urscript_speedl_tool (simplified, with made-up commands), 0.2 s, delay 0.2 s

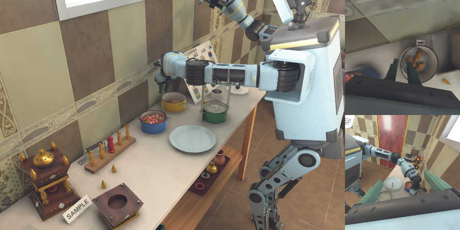R 202 300 1569, -33 27 -91, -89 -40 21, 110. L -47 721 1443, -14 96 26, 86 -1 51, 24. Base. Camera 846, 0 52 85, 100 0 0

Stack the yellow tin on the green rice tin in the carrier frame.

right: speedl(in_tool([0.000, 0.000, 0.000, 0.00, 0.00, 0.00]), a=5)
right: rq_move(0)
left: speedl(in_tool([-0.035, 0.000, 0.106, 0.00, 0.00, 0.00]), a=5)
left: rq_move(198)
set_base([0.000, 0.000, 0.00])
